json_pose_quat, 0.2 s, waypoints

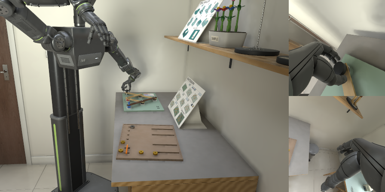R 452 -304 582, 0 0 -100, 100 0 0, 81, tips 13 -10 103, 18 89 104, 3 90 105, -11 90 102, -24 88 86. L -85 698 56, 0 0 -100, 98 19 0, 39, tips 12 -13 104, 20 -65 105, 5 -65 105, -8 -34 55, -18 -32 50. Base. Camera 1067 -1019 657, -46 83 -30, 87 50 3
{"right": {"position": [0.452, -0.304, 0.582], "rotation": [0.000, -0.707, -0.707, 0.001], "gripper": 0.081, "thumb": [0.013, -0.010, 0.103], "index": [0.018, 0.089, 0.104], "middle": [0.003, 0.090, 0.105], "ring": [-0.011, 0.090, 0.102], "little": [-0.024, 0.088, 0.086]}, "left": {"position": [-0.085, 0.698, 0.056], "rotation": [0.002, -0.635, -0.772, 0.001], "gripper": 0.039, "thumb": [0.012, -0.013, 0.104], "index": [0.020, -0.065, 0.105], "middle": [0.005, -0.065, 0.105], "ring": [-0.008, -0.034, 0.055], "little": [-0.018, -0.032, 0.050]}, "base": [0.000, 0.000, 0.000]}

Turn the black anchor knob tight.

{"right": {"position": [0.453, -0.305, 0.582], "rotation": [0.001, -0.707, -0.707, 0.001]}, "left": {"position": [-0.084, 0.697, 0.057], "rotation": [-0.002, -0.634, -0.773, 0.001], "thumb": [0.012, -0.014, 0.104], "index": [0.020, -0.065, 0.106], "little": [-0.018, -0.033, 0.049]}}
